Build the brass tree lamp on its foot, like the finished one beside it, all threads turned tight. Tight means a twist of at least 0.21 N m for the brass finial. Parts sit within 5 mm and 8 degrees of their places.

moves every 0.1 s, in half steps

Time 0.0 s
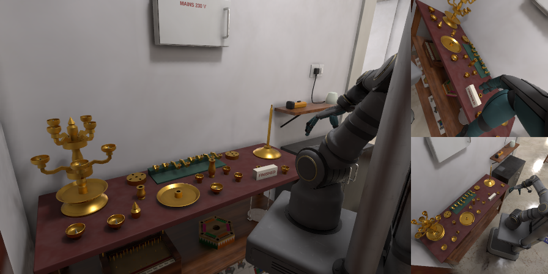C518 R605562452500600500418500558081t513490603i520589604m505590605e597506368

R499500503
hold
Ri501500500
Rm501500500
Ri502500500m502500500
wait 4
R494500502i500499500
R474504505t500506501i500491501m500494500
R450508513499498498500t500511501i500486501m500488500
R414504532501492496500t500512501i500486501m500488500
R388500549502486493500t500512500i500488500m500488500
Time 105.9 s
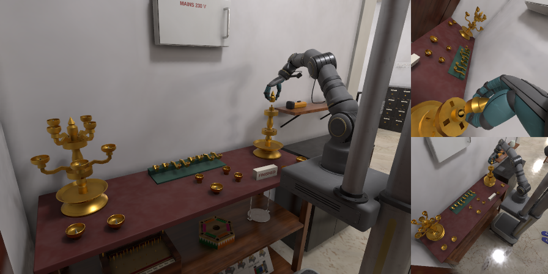C518 R590549566499600502401499486024t512521605i520557606m505558605e614505493

hold
hold
hold
R502508499498500501500
R502518499496500501500
R503528501
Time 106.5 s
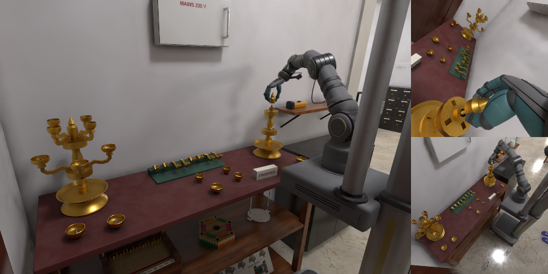C518 R590550566499600502401499485024t512521605i520557606m505558605e614505494

R503528501
R502520499
hold
hold
hold
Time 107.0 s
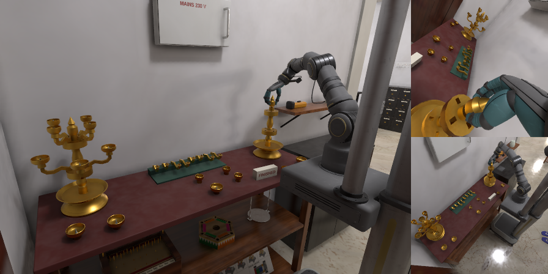C518 R590554566498600501401499485024t512521604i520557606m505558605e614506494

R499500503500546500500
R499500503500590500500
R498500501500626500500
R500502500498636501500
R500502500499636503500
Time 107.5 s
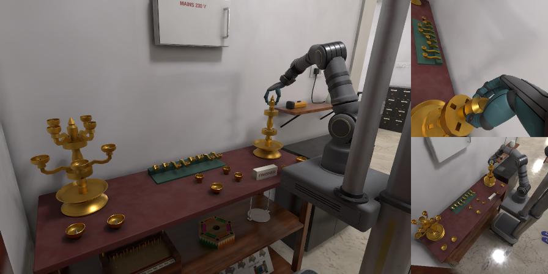C518 R590554566500600501415499553024t512520604i520557606m505558605e614495480

R501502502500634500500
R501502502500628500500e488478428
R501502502502624499500t504518495
R501504504502624499500
R501502504502630499500
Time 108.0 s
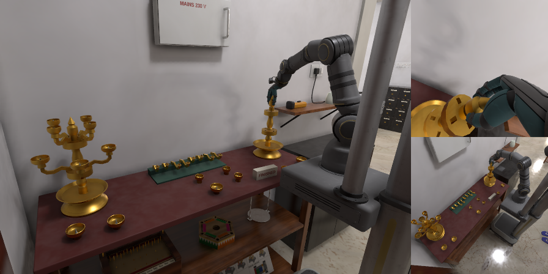C518 R590554566499600500492500600024t512521604i520557606m505558605e610491465

R501500504502636499500e360556487
R501498504501640497500
R501498502501640497500
R501500502501640497500
R501500502501640497500
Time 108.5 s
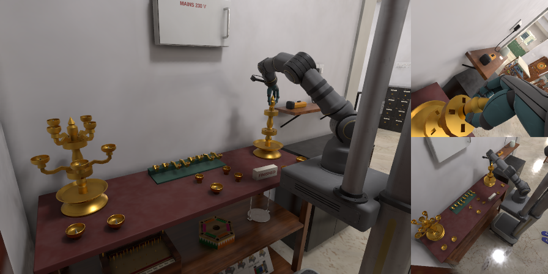C518 R590554566499600501580500560025t513520605i520557606m505558605e584506468

R501500502499638498500
R503502501497610499500
R502502499497566499500
R502502499497528499500
hold
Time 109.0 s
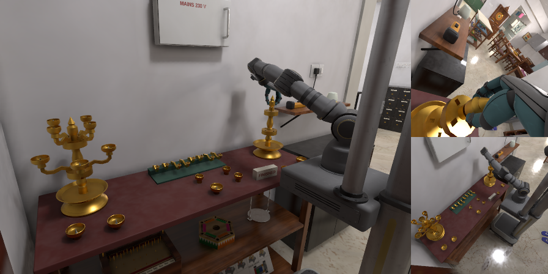C518 R590554566501600501600499505024t512520604i520557606m505558605e582521487

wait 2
Rt502514497i499493498m500494498
Rt501504499i500498499m500498499
Rt500499500i500501500m500501500
Rt500499500i500501500m500501500
Rt500498500i500502500m500502500
Rt500498500i500502500m500503500
Rt500494500i500507500m500507500
Rm500506500
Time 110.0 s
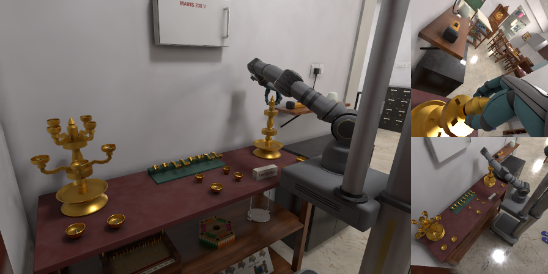C518 R590555566501600500600499504032t512516605i520561606m505562605e582521487

Rm500503500
Rt501499500
R502500499499492503500
R503498501498458511500
R504498501496420518500
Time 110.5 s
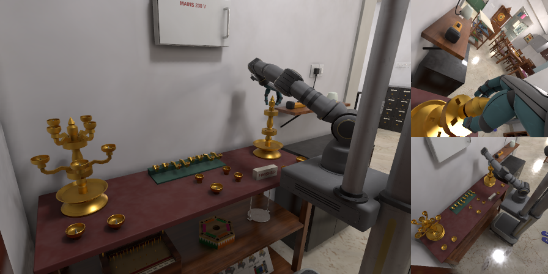C518 R590555567499600500599501511040t513513605i520566606m505566605e582519485

R504496501491392524500
R504500501487382524500
R503500503483378523500
R502500506479378520500
R502498506477378514500e571462516
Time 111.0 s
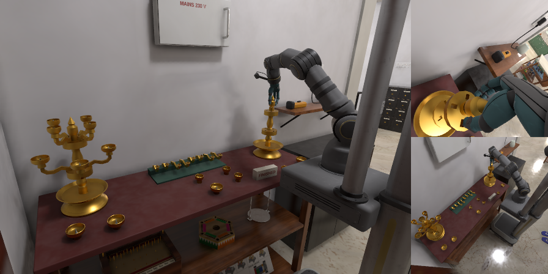C518 R590555566488598483558521579040t513513605i520566606m505565605e592502474

R500496506476378510500
R498496505483378506500
R498496505492378503500
R496498501498378501500
R496498501500378500500
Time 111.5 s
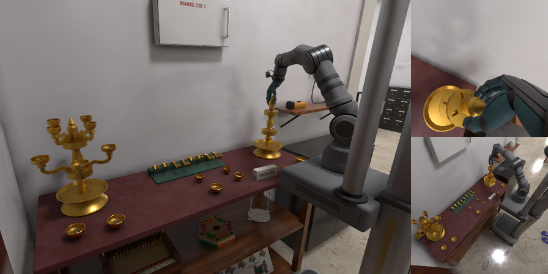C518 R590554567508595469475532591040t513513605i520566606m505565605e603499480

R496500499500378500500
R496500499500378500500
R495500498500376500500
R497500497500376500500
R497500497500378500500e506532542
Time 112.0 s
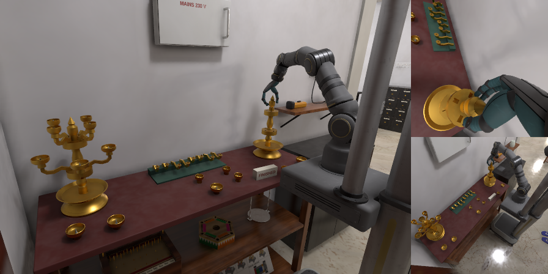C518 R590554567530594487413533537040t513513605i520566606m505565605e609502488

R498500494500378500500
R498500494500378500500
R500500494500378500500
R502500495500378500500
R504500494500378500500
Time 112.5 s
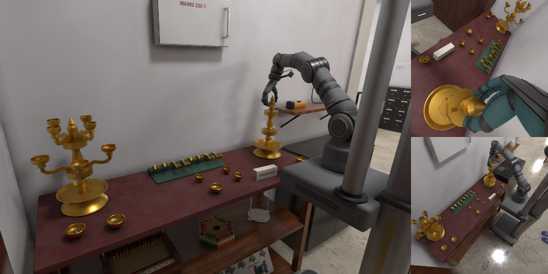C518 R589554566529594516417533456040t513513605i520566606m505565605e609510497

R504500494500378500500
R505500496500388500500t500504500i500496500m500497500
R503500497500422500500t500506500i500494500m500495500
hold
Rt500505500i500494500m500495500
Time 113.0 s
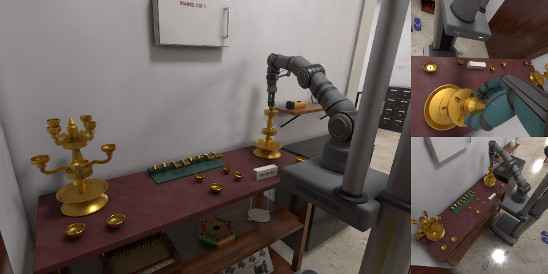C518 R590554566512594531464533413032t513517605i520562606m505562605e609515501

Rt499500500i500499500m500495500
Rm500495500
Rt500508498i499495499m500498499
Rt501516496i499491498m500496498
R501498502500510500500m500496498
R499498503500550500500i499491498m500494498
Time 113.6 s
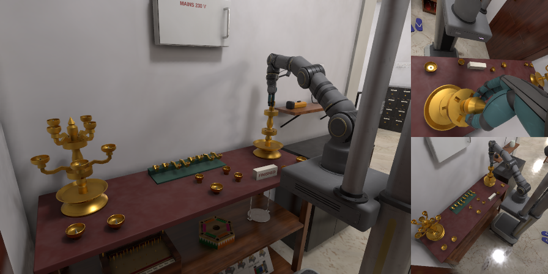C518 R590554566513594530462533414028t512519604i520560606m505559605e609515501

R498498505500592500500
R496498506500624500500t502515497i499490498m500493498
R498498507500634500500e500458464
R499498509501638502500
R501498508501638502500t503516496i498491498
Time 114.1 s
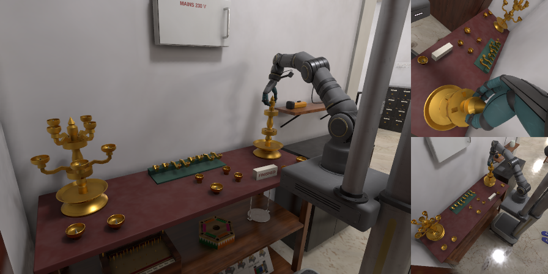C518 R590554566531594509409533475027t512519604i521559606m506559605e609509496

R503498508501640502500
R505498507500640500500
R505500507500640500500
R506500506500638500500
R508498504500638500500e473480454
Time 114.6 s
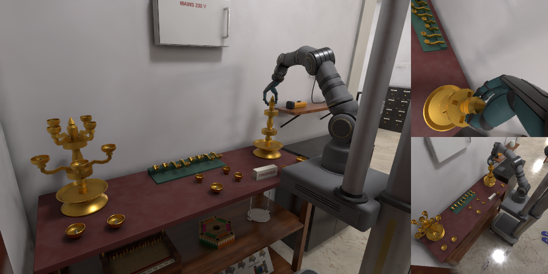C518 R590554567524595478431532565027t513519604i521560606m505559605e608501485

R508498504500638500500
R507500502500640500500
R508500499500640500500
R508500499500640500500
R508500497500638500500e448522491
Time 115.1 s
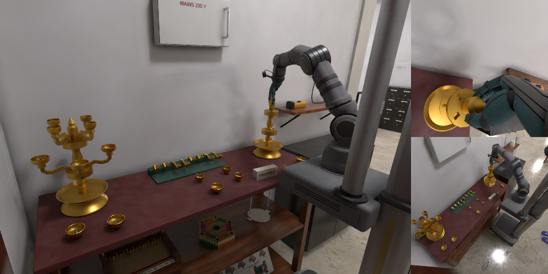C518 R591554566493595468519533593027t513519604i521560606m505559605e600499479

R507498495500638500500e445532500
R505498496500640500500e446540510
R504498494500640500500
R502500495500640500500
R502500493500638500500t502517495i498489497
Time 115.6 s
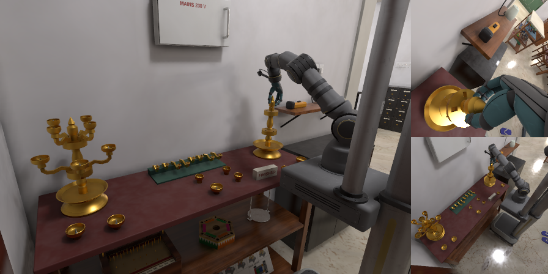C518 R591554566469595489589533533027t513519604i521560606m505559605e590507481

R500500494500638500500t503519495i498488497m500492497
R498500494498638501500
R498498494498630501500
R499500496498590501500
hold
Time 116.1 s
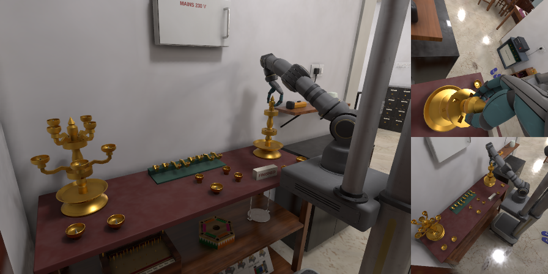C518 R590555566472595516582532453027t513519604i520559606m506558605e590516491

R502498499501516502500
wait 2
Rt502518495i498489497
Rt501509498i499495499m500496499
Rt500499500i500501500m500501500
hold
Rt500499500i500502500m500502500
Rt500499500i500502500m500502500
Rt500497500i500503500m500504500
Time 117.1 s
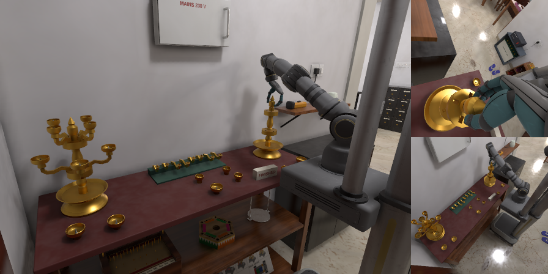C518 R590554565472594518580533450032t513517605i520562606m506560605e590517492

Rt500495500i500504500m500505500
Rt500496500
Rt500498500
hold
R501500502500472500500
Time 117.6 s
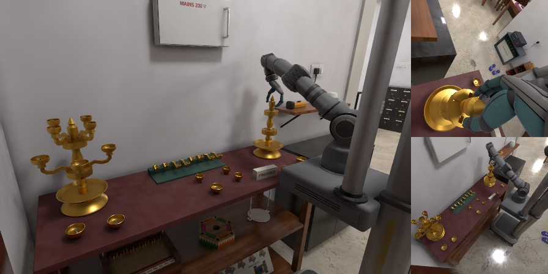C518 R590554565472594518580533450040t513513605i521566606m506565605e590517492

R502500506500428500500e486484471
R502500506500388500500
R504498505500368500500
R504498505499362498500
R502500506501362497500
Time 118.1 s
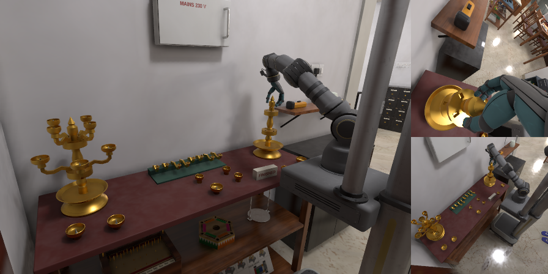C518 R590554566467594495593533516040t513513605i520566606m506565605e589510484

R500500506501362497500
R498500507502362499500
R496500508500360500500
R496500506500360500500e547470494
R496498506502362499500
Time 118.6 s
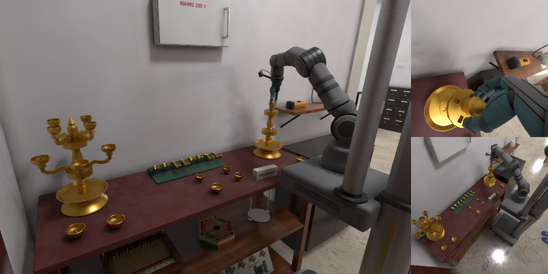C518 R590555566488594470535533588040t513513605i520566606m506565605e597501478

R495498504502362499500
R494498502502362499500
R494498500500360500500
R495498498500360500500
R496498499500360500500
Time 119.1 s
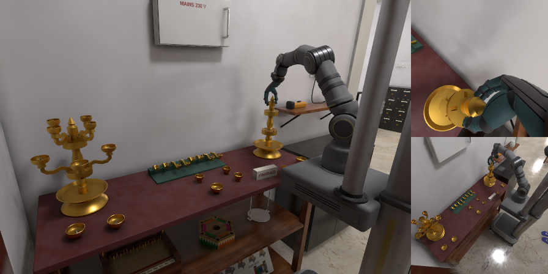C518 R590554566520595474444533576040t513513605i520566606m506565605e606500483

R497500497500362500500
R497500497501362502500
R498500494501362502500
R498500494500360500500e503542550
R500500494500360500500
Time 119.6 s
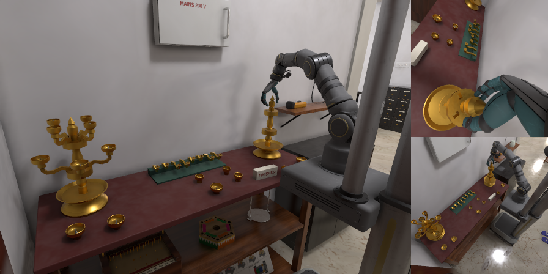C518 R590554566532595503406533492040t513513605i520566606m506565605e610506493

R502500493500360500500
R504500494500362500500
R504500494500362500500t500502500i499499500
R503500497500390500500t500506500i499494500m500494500
R501500497500434500500m500490500
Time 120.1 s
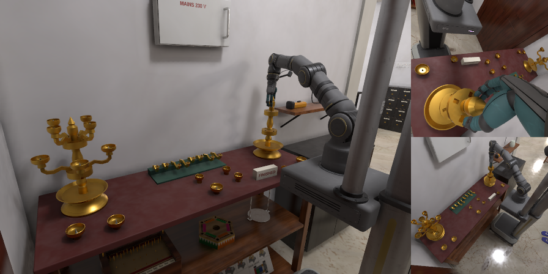C518 R590554566515594529455533417038t513514605i520564606m506565605e609515501

Rt500505500i500494500m500495500
Rt500505500i500499500m500498500
Rt500504499i500497499m500498499
Rt500511497i500494498m500494498
Rt501513497i499492498m499493498
hold
R501498502500528500500t500513497
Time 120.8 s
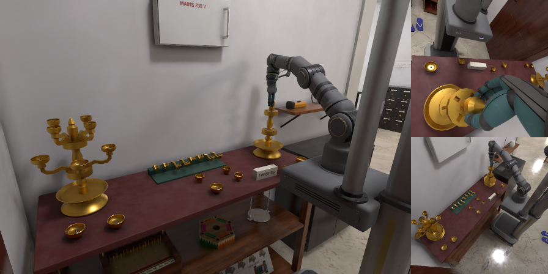C518 R589554566512594531465533412028t513519604i520560605m505558605e609515501

R499498503500572500500
R498498505500610500500
R498498507500630500500
R498498507500638500500e499458460
R501500508501640502500
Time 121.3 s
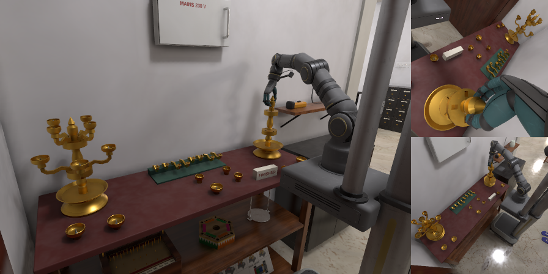C518 R590554566529594515416533457027t512519604i520560605m505558605e610509497

R501500508501640502500t502512497
R503498508501638502500
R505498507500638500500
R506498506500638500500
R506500506500640500500e475476454
